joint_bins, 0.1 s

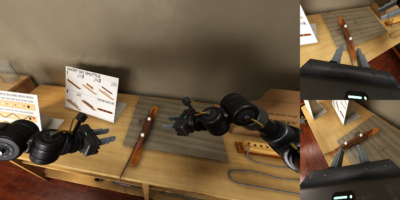R joints 45 43 -45 135 -69 -36 -78, 479 -129 1040, 52 57 -64, 74 -67 0, 42. L joints 91 52 -121 140 -12 -38 -89, 440 129 1041, 49 -62 -62, -79 -62 0, 40. Torso joints 820. Base. Camera 132 -9 1520, 72 -8 -69, -10 -99 0

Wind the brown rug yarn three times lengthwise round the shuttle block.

129 128 127 128 128 128 129 96 129 128 128 129 128 128 129 92 127 128 128 128
